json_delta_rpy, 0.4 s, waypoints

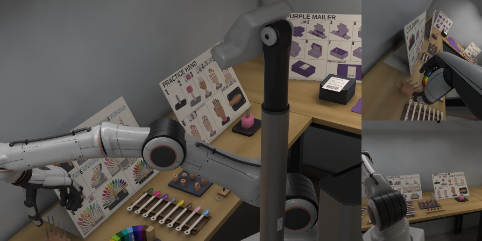R 502 498 178, -1 0 -100, 37 -93 0, 74, tips 21 18 177, 30 114 178, 5 114 178, -18 115 173, -39 117 155. Base. Camera -793 737 1200, 76 -39 -51, -49 -87 -6

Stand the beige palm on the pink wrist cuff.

{"arm": {"position": {"x": -1.0, "y": 0.1, "z": -49.0}, "grip": 0.43, "thumb": {"thumb_x": 0.1, "thumb_y": 7.7, "thumb_z": 0.0}, "index": {"index_x": 0.0, "index_y": -8.9, "index_z": 0.0}, "middle": {"middle_x": 0.0, "middle_y": -9.0, "middle_z": 0.0}, "ring": {"ring_x": 0.0, "ring_y": -8.9, "ring_z": 0.0}, "little": {"little_x": 0.0, "little_y": -8.9, "little_z": 0.0}}, "base": {"forward": 0.1, "left": 0.2, "turn_left": 0.0}}
